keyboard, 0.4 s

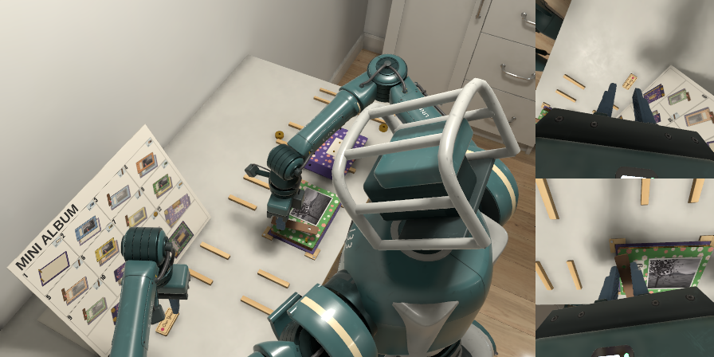R 31 1087 763, -1 100 -1, 30 1 95, 21. L -200 965 479, 0 100 -1, -100 1 4, 30. Base. Camera 1149, 0 77 63, 100 0 0

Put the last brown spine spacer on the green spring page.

R> d18 f3 w32 e9 x21
